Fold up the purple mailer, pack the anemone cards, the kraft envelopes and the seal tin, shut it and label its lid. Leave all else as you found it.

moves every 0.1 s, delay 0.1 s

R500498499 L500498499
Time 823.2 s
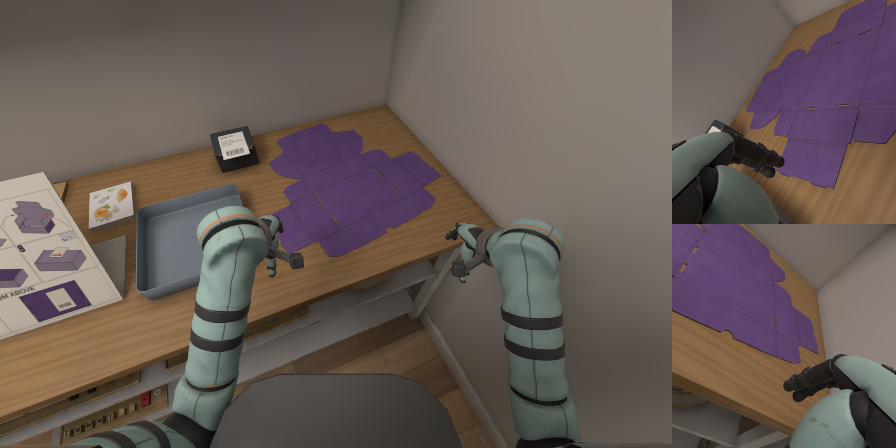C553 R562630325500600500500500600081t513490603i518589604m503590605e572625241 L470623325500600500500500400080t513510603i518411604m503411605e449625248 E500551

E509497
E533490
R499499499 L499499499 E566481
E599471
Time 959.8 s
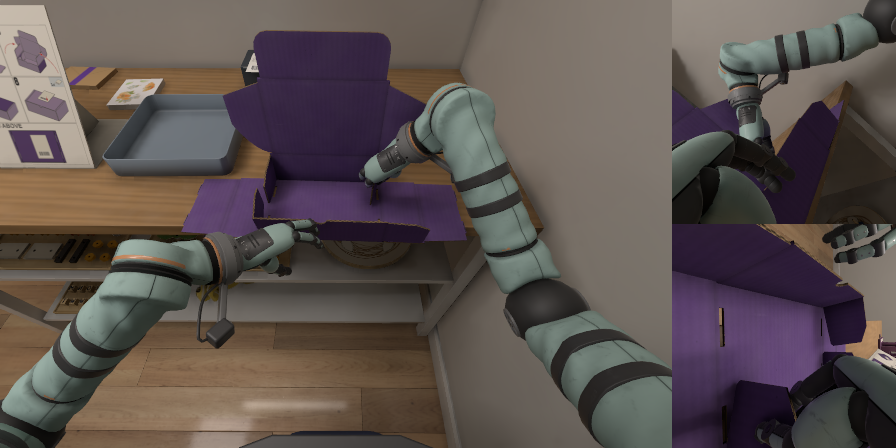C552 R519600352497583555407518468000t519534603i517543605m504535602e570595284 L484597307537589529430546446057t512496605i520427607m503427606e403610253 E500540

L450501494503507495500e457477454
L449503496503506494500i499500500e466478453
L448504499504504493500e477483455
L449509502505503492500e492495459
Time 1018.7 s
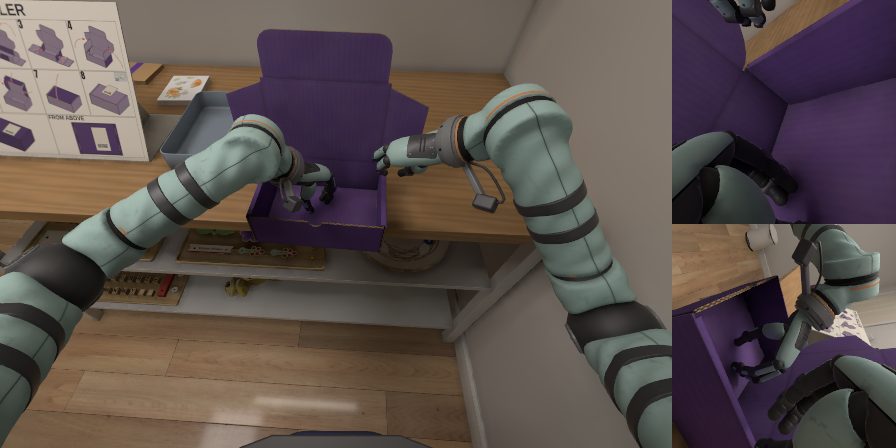C552 R526584342493586551402484514014t513526604i518553605m503551605e588595278 L492608345500600500428500431024t512479605i517442605m504443605e415581290 E500540

R516491505495506516500i500496500m500495500
R516491505494506516500t499503500i500496500m500495500e502508492 Lt501495499
R516491505494506516500t499503500i500496500m500495500e500508493 Li500500501
R515491505495506515500t500503500i500496500m500495499e501507493 Lt501494499
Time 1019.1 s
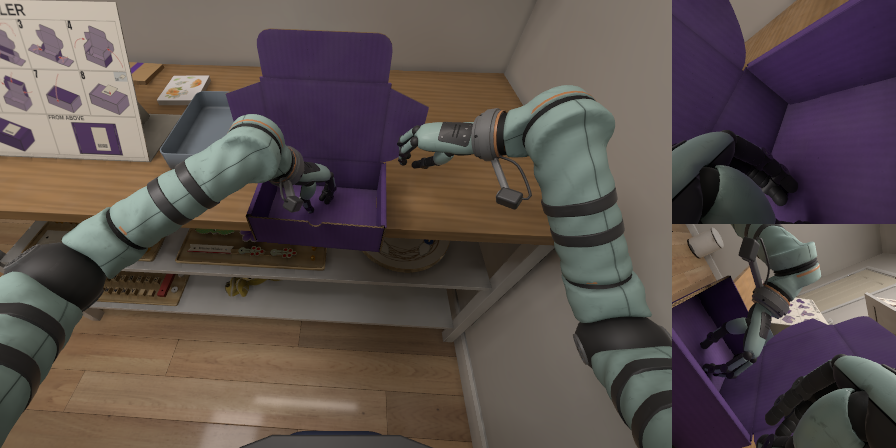C552 R533580344476586544411462525006t513529604i518548605m503546606e591597274 L492608345500600500428500431024t512479604i518442605m504443605e415581290 E500540

R515491506495506515500t500503500i500495500e500506493
R515491507495507515500t500503500i500495500m500498500e499506494 Lt500500501i500499500
R513492511495508515500t500503500e496506497 Lt500503501
R511493516495509514500t500504501e492505500
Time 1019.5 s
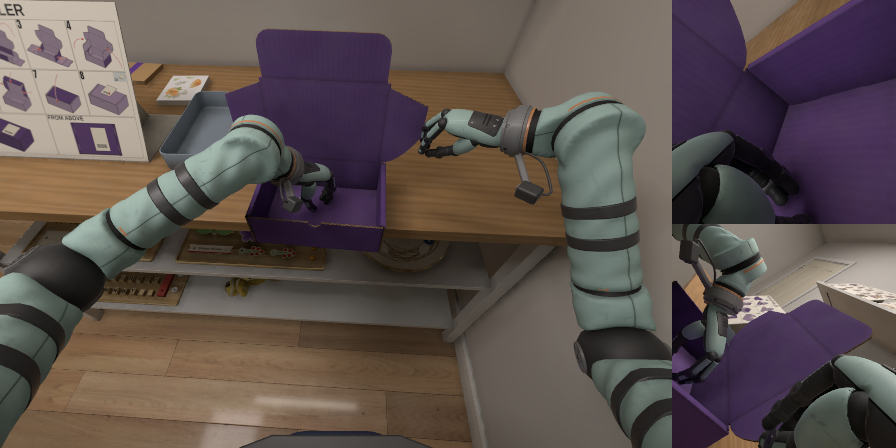C552 R539576346460582541425445537000t513532604i518543606m503542605e591600271 L492608345501600500428501430018t513474604i518444605m504443605e415581290 E500540

R507494526496511513500t500504500 Lt500505500
R501495531498512511500t500503499i500496499m500499499 Lt500506501
R489497522499509507500t502514494i499490496m500496497 Lt500506501
R480498507500505503500t501509496i499492497m500497498 Lt500506501i500498501
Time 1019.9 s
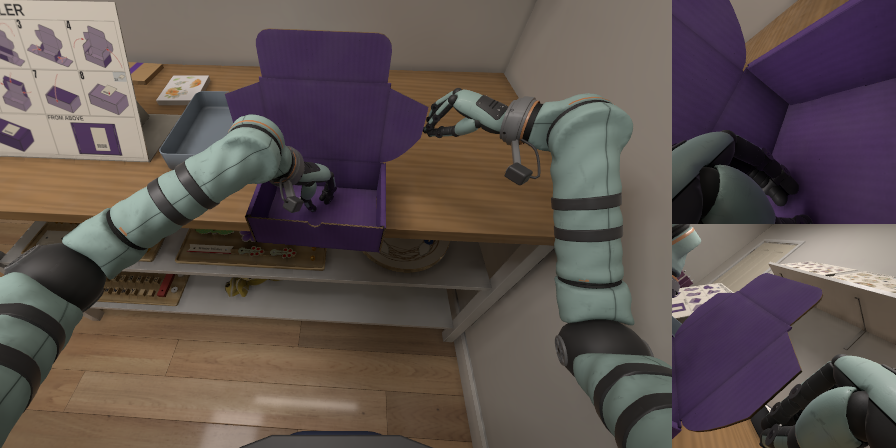C552 R541574357452576544443435550000t513534605i518542606m503541605e586601273 L492608345501600500428501430018t513475604i518444605m504444605e415581290 E500540

R482499492t501503499i499497499m500499500 Lt500507501
R489499481500501500500
R494501477e499512488 Lt500507501
R494502477 Li500497501
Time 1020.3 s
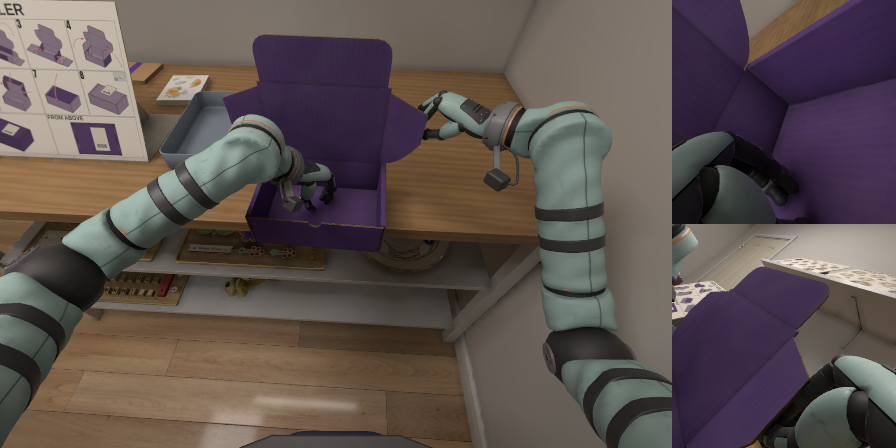C552 R535574353452575545446434552000t512535604i518542605m503541605e583604271 L492608345501600500428501430021t513477604i518444605m504444605e415581290 E500540

R490502478
R486501480t501503499i500497499
R480499485 Lt499506501
R474496491500500499500 Lt499506502
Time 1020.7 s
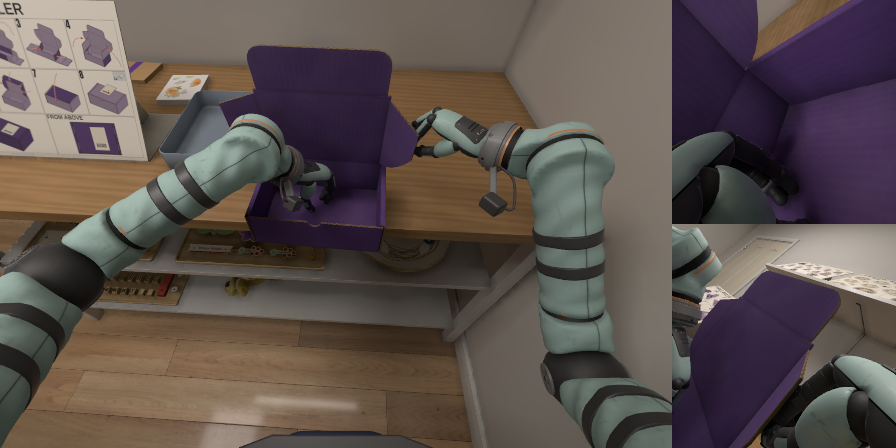C552 R530575344452575545446434553000t512534604i518541605m503540605e582608266 L492608345501600500428500431021t513478604i518444605m504444605e415581290 E500540

R470495498499502498500e480499509
R468495504497504497500t501504499i500499500e475496514 Li501496501
R470496512495506496500
R474497518495508495500t500503499 Li500496501
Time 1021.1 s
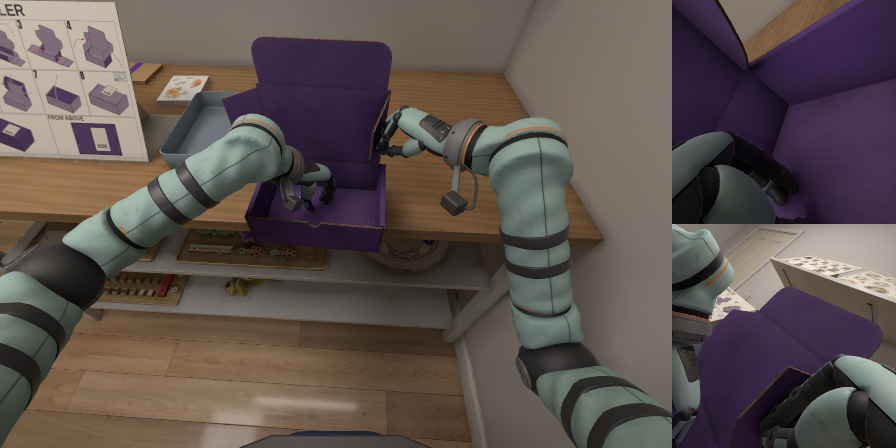C552 R518574345457578545446438557000t512534604i518541605m503540605e575608270 L492608345500600500428500430021t513477605i518444605m504443605e415581290 E500540

R478498523495508495500m500501500 Li500496501
R482498526495507496500
R488499527497505497500
R494500524498503498500
